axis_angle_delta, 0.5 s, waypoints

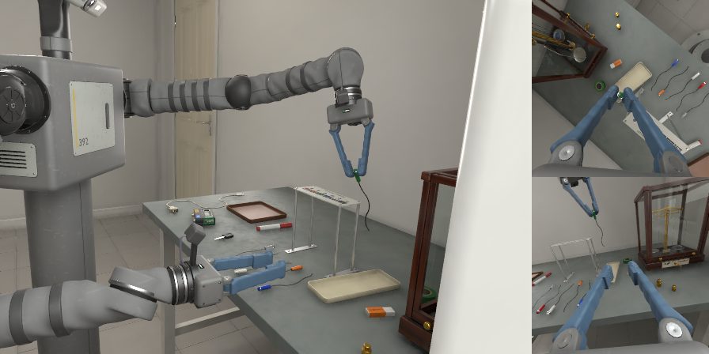R 558 -197 160, 80 60 0, 60 -80 0, 30. L 723 35 305, 16 -26 -95, -90 36 -25, 8. Camera 614 -864 475, -11 97 -21, 99 12 5

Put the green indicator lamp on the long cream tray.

right position: 0.0 -0.5 0.0; rotation: 0.01 -0.29 -0.96 0.5
left position: 0.0 0.1 -14.2; rotation: 0.54 0.01 -0.84 40.4; gripper: 0.0
